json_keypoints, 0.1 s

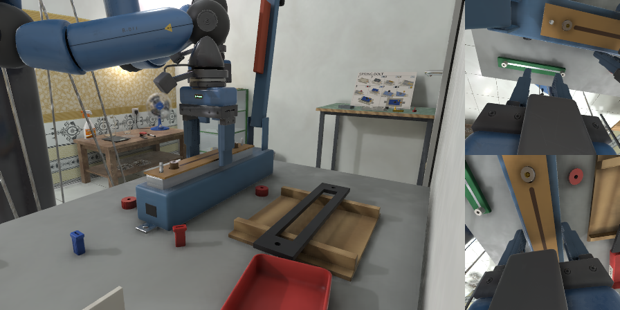R 446 -103 84, 0 0 -100, 93 -38 0, 66. L 411 35 137, 0 0 -100, -38 -92 0, 40. Base. Camera 601 -612 224, -20 95 -25, 98 21 1
{"right": {"points": [446.7, -102.8, 204.0, 406.4, -86.7, 84.1, 486.2, -119.1, 83.9]}, "left": {"points": [410.9, 34.9, 257.5, 399.3, 7.6, 137.4, 422.3, 63.2, 137.6]}, "base": [0.0, 0.0, 0.000]}

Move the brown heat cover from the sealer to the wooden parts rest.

{"right": {"points": [446.7, -102.9, 204.1, 419.0, -91.7, 84.2, 473.8, -113.9, 84.0]}, "left": {"points": [410.8, 34.9, 257.5, 400.7, 11.3, 137.4, 420.6, 59.5, 137.6]}}
